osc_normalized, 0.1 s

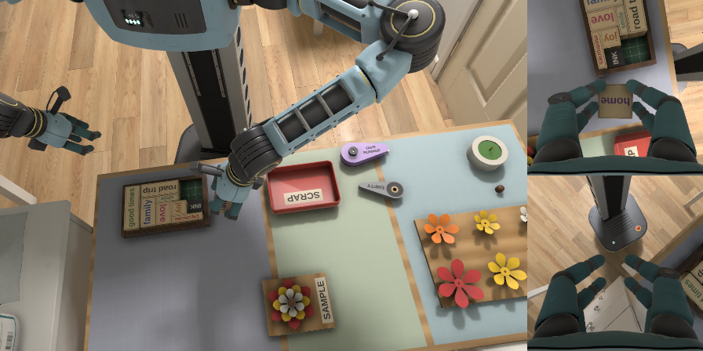R 289 -192 93, -37 21 -91, 49 87 0, 26, tips 19 -21 131, 19 21 131, -19 21 131, -19 -21 131. L 407 152 85, 2 -40 -92, -100 -3 0, 25, tips 19 22 130, 19 -19 129, -19 -32 131, -19 33 131. Base. Camera 703 312 825, -43 -9 -90, -12 99 -5

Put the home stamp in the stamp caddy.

[0.000, 0.000, 0.000, 0.000, 0.000, 0.000, 0.54, 0.000, 0.000, 0.000, 0.000, 0.000, 0.000, 0.000, 0.000, 0.000, 0.000, 0.000, 0.000, -0.051, -0.125, -0.003, -0.004, 0.001, 0.060, 0.56, 0.000, 0.000, 0.000, 0.000, 0.000, 0.000, 0.000, 0.000, 0.000, 0.000, 0.000, 0.000, 0.000, 0.000, 0.000]
